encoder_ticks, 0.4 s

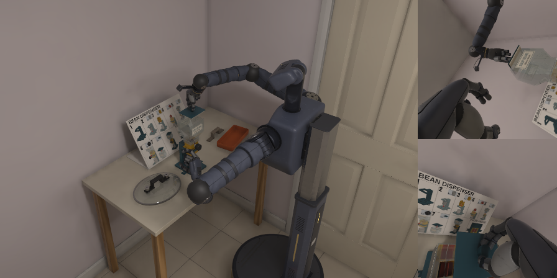R joints 106 -2 -89 72 69 -104 99, 585 56 377, -1 0 -100, 86 -52 0, 18, tips 15 30 124, 24 62 125, 6 62 125, -10 43 56, -22 42 51. L joints 52 79 -112 119 -103 -83 117, 440 293 250, 100 -3 -1, 1 50 -86, 49, tips 15 -15 124, 24 -79 125, 6 -79 125, -10 -40 66, -22 -39 59. Torso joints 730. Base. Camera -615 1427 1441, 51 -64 -57, -78 -62 0
3251,2027,1033,2865,2828,870,3178,18,15,30,124,24,62,125,6,62,125,-10,43,56,-22,42,51,2634,2942,779,3401,875,1108,3377,49,15,-15,124,24,-79,125,6,-79,125,-10,-40,66,-22,-39,59,730,0,0,2048

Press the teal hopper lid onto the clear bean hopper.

3251,1970,1017,2840,2842,867,3223,3,17,51,117,22,52,122,6,53,121,-10,44,55,-21,42,51,2635,2943,779,3402,875,1109,3376,49,15,-15,124,24,-79,125,6,-79,125,-10,-40,66,-22,-39,59,730,0,0,2048
